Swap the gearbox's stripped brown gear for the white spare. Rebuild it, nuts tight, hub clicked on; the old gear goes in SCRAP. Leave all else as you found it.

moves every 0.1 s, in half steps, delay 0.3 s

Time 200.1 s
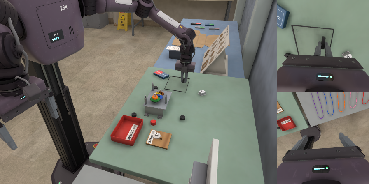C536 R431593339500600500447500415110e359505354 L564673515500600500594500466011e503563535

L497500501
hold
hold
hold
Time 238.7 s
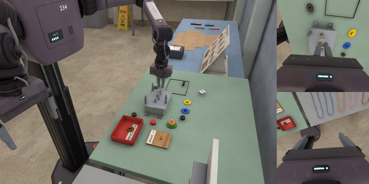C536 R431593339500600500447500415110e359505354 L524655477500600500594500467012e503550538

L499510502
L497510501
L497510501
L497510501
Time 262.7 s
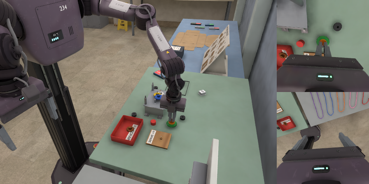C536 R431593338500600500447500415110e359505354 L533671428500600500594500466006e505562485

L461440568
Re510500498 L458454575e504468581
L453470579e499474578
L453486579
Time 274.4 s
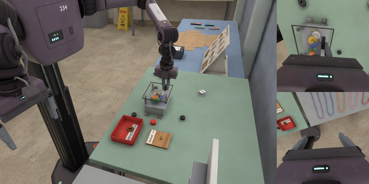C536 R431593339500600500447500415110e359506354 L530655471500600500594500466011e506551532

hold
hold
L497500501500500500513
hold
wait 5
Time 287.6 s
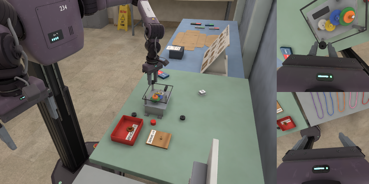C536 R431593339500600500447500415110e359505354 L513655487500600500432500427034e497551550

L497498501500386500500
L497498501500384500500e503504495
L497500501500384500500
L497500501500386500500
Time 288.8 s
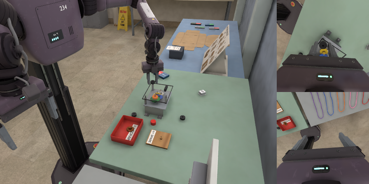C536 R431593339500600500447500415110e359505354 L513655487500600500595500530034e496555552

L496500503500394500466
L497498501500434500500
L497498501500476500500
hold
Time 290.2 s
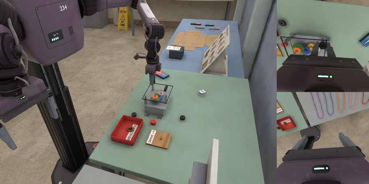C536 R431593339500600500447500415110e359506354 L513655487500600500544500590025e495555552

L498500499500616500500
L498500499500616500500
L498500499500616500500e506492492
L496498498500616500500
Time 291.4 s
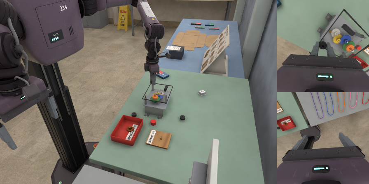C536 R431593339500600500447500415110e359506354 L514655487500600500507500400025e497552551

L496500500500616500500e506490492
L497500501500616500500
L497500501500614500500
L497500501500614500500
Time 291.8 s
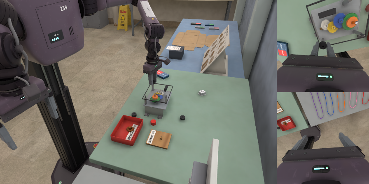C536 R431593339500600500447500415110e359506354 L514655487500600500428500431025e497551551

L497500501500616500500
L497498501500608500510e507492490
L497498501500566500509
L497498501500524500500
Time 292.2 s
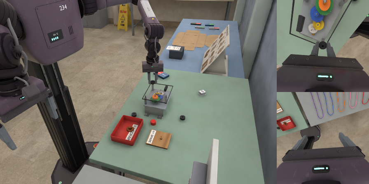C536 R431593339500600500447500415110e359505354 L514655487500600500401500510025e497550550

hold
L499500502500492500500
L499500502500450500500
L499498502500408500500
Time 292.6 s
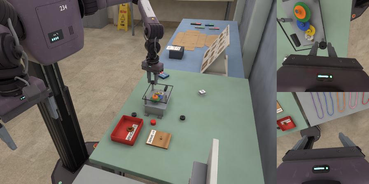C536 R431593339500600500447500415110e359505354 L513655487500600500419500559034e498548549

L499498502501388498500e503504499
L497500501501384498500
L498498499500384500500
L499498502500386500500
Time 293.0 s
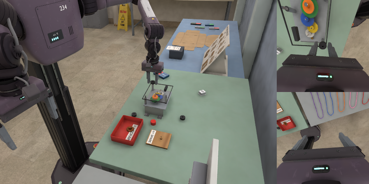C536 R431593339500600500447500415110e359505354 L513655487500600500404500526034e497549550

L499500502500386500500e503500499
L496500503500386500500
L497498501500384500500
L497500501500384500500
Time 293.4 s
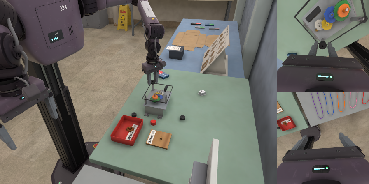C536 R431593339500600500447500415110e359505354 L514655487500600500418500443034e497551550

L500498500501384498500
L499498502501386498500
L497498501500384500500e502504496
L497500501500384500500
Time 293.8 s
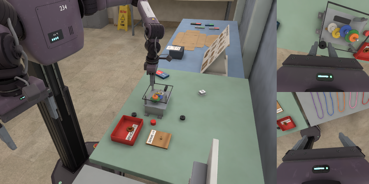C536 R431593339500600500447500415110e359505354 L513655487500600500491500400034e497552551

L498500499500384500500
L497500501500386500500e503500499
L499498502500386500500
L499498502500384500500
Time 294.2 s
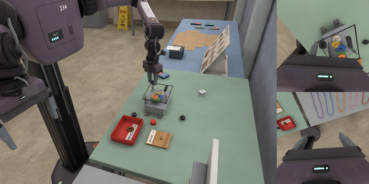C536 R431593339500600500447500415110e359505354 L513655487500600500570500429034e496553551

L496498503500384500500
L497498501500386500500
L500498500500386500500
L499500502500384500500e502502496
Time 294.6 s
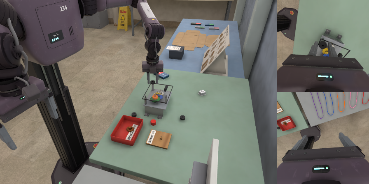C536 R431593339500600500447500415110e359506354 L513655487500600500600500509034e496554551

L497500501500384500500
L498498499500392500466
L499498502500434500500
L499500502500478500500
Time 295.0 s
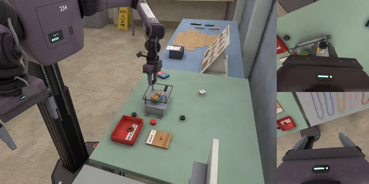C536 R431593339500600500447500415110e359506354 L513655487500600500558500582034e495555552

hold
hold
hold
hold
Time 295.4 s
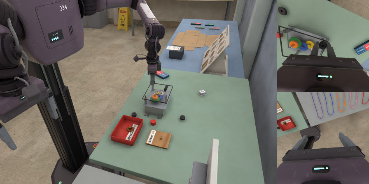C536 R431593339500600500447500415110e359505354 L514655487500600500510500599026e495556552

hold
L497500501498548499500
L497500501498596499500e504490497
L497500501500614500500
L497500501500614500500
L498500499500616500500
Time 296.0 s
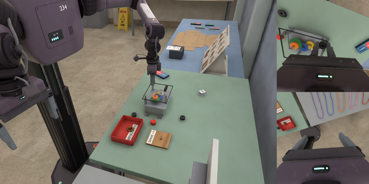C536 R431593339500600500447500415110e359505354 L514655487500600500524500597025e495556552

L498500499500616500500
L498500499500616500500
L497500501500616500500e504490496
L497500501500616500500
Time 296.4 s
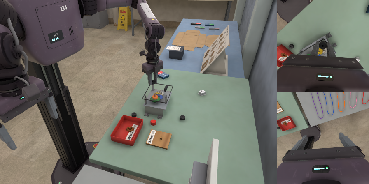C536 R431593339500600500447500415110e359506354 L514655487500600500584500554025e496555552

L497500501500614500500
L497500501500614500500
L497500501500616500500
L497500501500616500500e505492494
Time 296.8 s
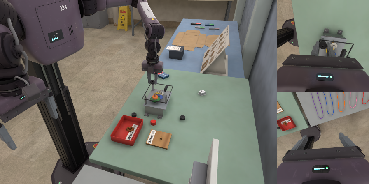C536 R431593339500600500447500415110e359505354 L514655487500600500595500470025e496553551

L497500501500616500500
L497500501500616500500
L497500501500614500500
L497500501500616500500e506490492
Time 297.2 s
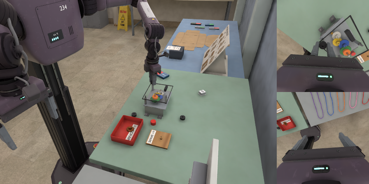C536 R431593339500600500447500415110e359505354 L514655487500600500529500404025e496553551

L497500501500616500500
L497500501500614500500
L497500501500616500500
L497500501500616500500
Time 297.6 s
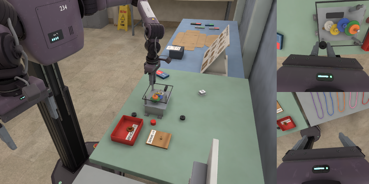C536 R431593339500600500447500415110e359505354 L514655487500600500445500417025e497551550

L497500501500616500500e508490488
L497500501500614500500
L497500501500608500510
L497500501500568500509
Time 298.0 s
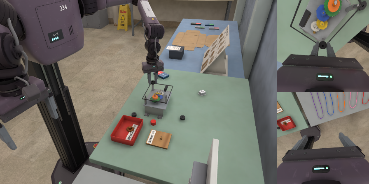C536 R431593339500600500447500415110e359505354 L514655487500600500401500489025e497550550

hold
hold
hold
hold
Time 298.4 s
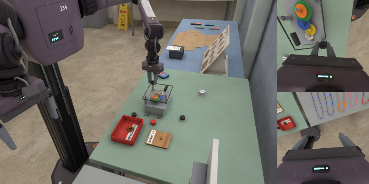C536 R431593339500600500447500415110e359506354 L514655487500600500418500557025e498549549

L500498500500492500500
L500498500500452500500
L499498502500408500500
L497498501500388500500e503502499
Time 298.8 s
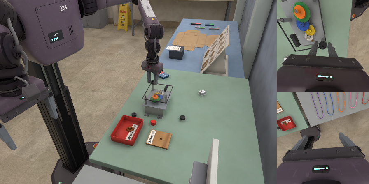C536 R431593339500600500447500415110e359506354 L513656487500600500419500558034e498549549

L497498501501386498500
L497498501501386498500
L496500503500386500500
L499500502500384500500
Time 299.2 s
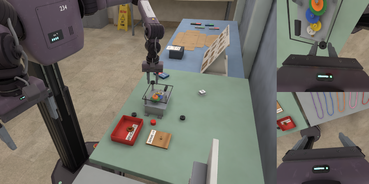C536 R431593339500600500447500415110e359505354 L513656487500600500400500505034e497550550

L500500500500384500500e503502499
L499498502500384500500
L497498501500384500500
L497498501501386498500
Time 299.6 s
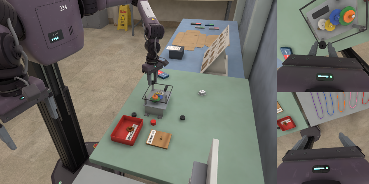C536 R431593339500600500447500415110e359505354 L513656487500600500432500427034e497552550

L499498502501386498500e503504495
L497500501500384500500
L498500499500384500500
L499500502500384500500
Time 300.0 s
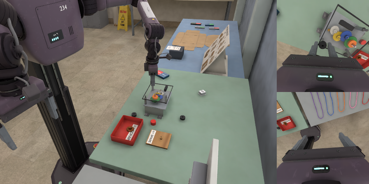C536 R431593339500600500447500415110e359505354 L513655487500600500512500401034e496553551

L499498502500386500500e502504496
L497498501500386500500
L497498501500386500500
L497500501500384500500
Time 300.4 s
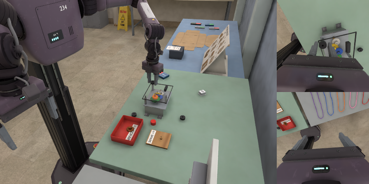C536 R431593339500600500447500415110e359505354 L513656487500600500584500446034e496554551

L500498500500384500500e502504496
L499498502500384500500
L497500501500386500500
L497500501500386500500e502504496
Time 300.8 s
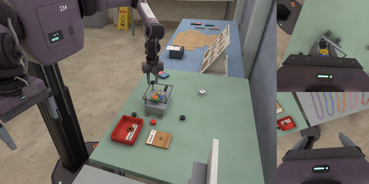C536 R431593339500600500447500415110e359506354 L513656487500600500596500529034e496555552

L499498502500392500466
L499498502500432500500
hold
hold
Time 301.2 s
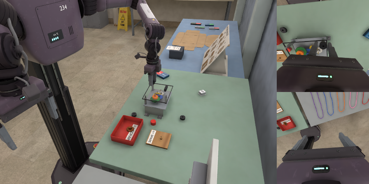C536 R431593339500600500447500415110e359505354 L513656487500600500539500592034e495556552

hold
hold
hold
hold
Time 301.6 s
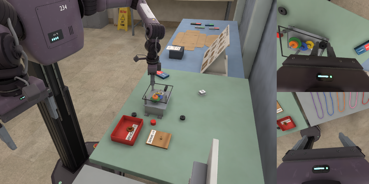C536 R431593339500600500447500415110e359505354 L513656487500600500510500600025e495556552

L498498499500548500500
L498498499500596500500
L498498499498614499500e504490496
L498498499498614499500
L498498499500614500500
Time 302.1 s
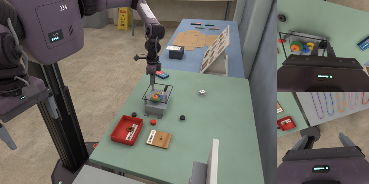C536 R431593339500600500447500415110e359505354 L513656487500600500534500594025e495556552

L498498499500616500500
L498498499498616499500
L498498499500616500500e504494496
L498498499500616500500
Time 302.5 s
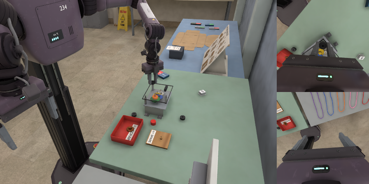C536 R431593339500600500447500415110e359505354 L514656487500600500594500535025e496555552

L498498499500614500500
L497498501500614500500e505490494
L497498501500616500500
L497498501500616500500
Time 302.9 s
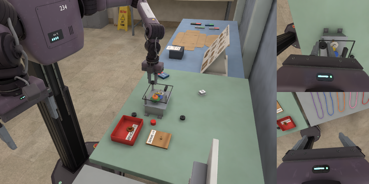C536 R431593339500600500447500415110e359505354 L514656487500600500587500450025e496554551

L497498501500614500500
L497500501500616500500
L497500501500616500500e505490494
L497498501500614500500
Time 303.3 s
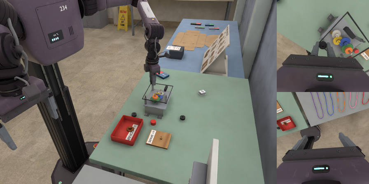C536 R431593339500600500447500415110e359506354 L514656487500600500518500402025e496553551

L497498501500614500500
L497498501500616500500
L497498501500616500500e507490490
L497500501500616500500
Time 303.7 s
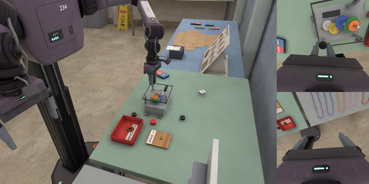C536 R431593339500600500447500415110e359505354 L514656487500600500436500423025e497551550

L497500501500616500500
L497498501500614500500
L497498501500606500510
L497498501500568500509
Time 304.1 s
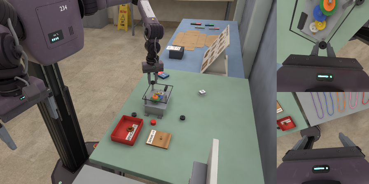C536 R431593339500600500447500415110e359506354 L514656487500600500400500500025e497550550

hold
hold
L500500500500492500500
L500500500500452500500e505500494
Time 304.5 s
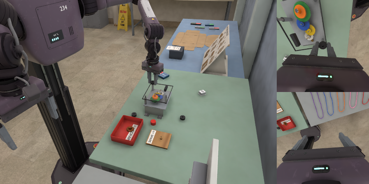C536 R431593339500600500447500415110e359506354 L513656487500600500419500558034e497549550

L497498501500408500500
L497498501500388500500
L496500503500386500500e503502499
L498500504500384500500
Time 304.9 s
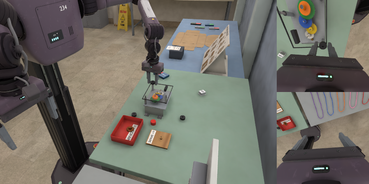C536 R431593339500600500447500415110e359506354 L514656487500600500407500536034e498549549

L499498502500384500500
L499498502500386500500
L499498502500386500500
L497500501500384500500
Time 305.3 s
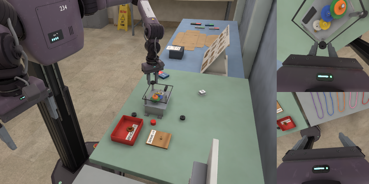C536 R431593339500600500447500415110e359506354 L513656487500600500412500452034e497550550

L498500499500384500500e504504493
L497498501500384500500
L499498502500386500500
L497500501502386501500
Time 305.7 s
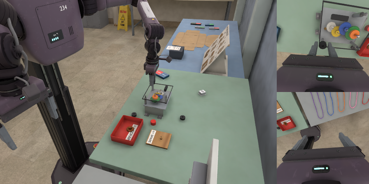C536 R431593339500600500447500415110e359506354 L513656487500600500480500402034e496552551

L497498501500384500500
L497498501500384500500e502504496
L499500502500386500500
L500498500500386500500
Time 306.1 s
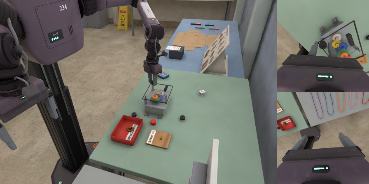C536 R431593339500600500447500415110e359505354 L513656487500600500562500422034e496553551

L497498501500384500500e502504496
L499498502500384500500
L499500502500386500500
L497500501500386500500
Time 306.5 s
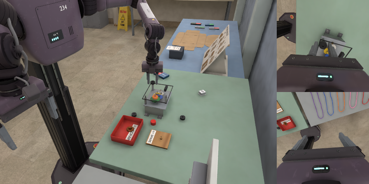C536 R431593339500600500447500415110e359505354 L513656487500600500600500497034e496555552

L498498499500384500500e504504493
L497498501500384500500
L499500502500392500466
L497500501500434500500
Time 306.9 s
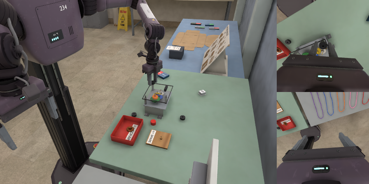C536 R431593339500600500447500415110e359505354 L513656487500600500566500575034e495556552

L497498501500478500500
hold
hold
hold
